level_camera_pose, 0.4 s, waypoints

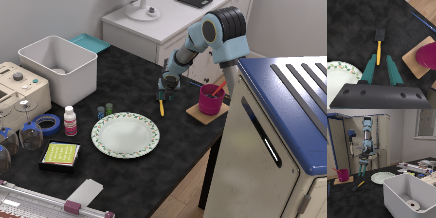R 89 946 1288, -2 88 48, 100 -1 6, 31. Camera 1032, 5 62 79, 100 -8 0
R522736572498588548600499506031

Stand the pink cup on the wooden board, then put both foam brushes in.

R520740571497588548600499507031
